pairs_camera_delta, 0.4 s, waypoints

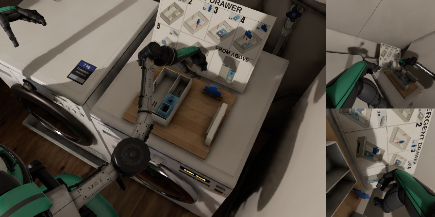R 130 -130 1036, 67 62 41, 47 -78 40, 24, tips 15 27 124, 23 66 125, 6 66 125, -10 40 66, -21 39 59. L -450 -257 983, 72 69 11, -65 72 -23, 96, tips 15 12 123, 21 -106 124, 4 -106 125, -13 -107 122, -28 -104 102. Base. Camera 978, -2 -48 -88

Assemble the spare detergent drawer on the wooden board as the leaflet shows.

R: position x=+47 y=+50 z=+39 rotation rx=-0.1 ry=-0.8 rz=+1.1 grip=-1 thumb thumb_x=+0 thumb_y=+0 thumb_z=+0 index index_x=+0 index_y=+0 index_z=+0 middle middle_x=+0 middle_y=+0 middle_z=+0 ring ring_x=+0 ring_y=+0 ring_z=+0 little little_x=+0 little_y=+0 little_z=+0 | L: position x=+0 y=+0 z=+0 thumb thumb_x=+0 thumb_y=+0 thumb_z=+0 index index_x=+0 index_y=+0 index_z=+0 middle middle_x=+0 middle_y=+0 middle_z=+0 | base forward=+0 left=+0 turn_left=+0.0
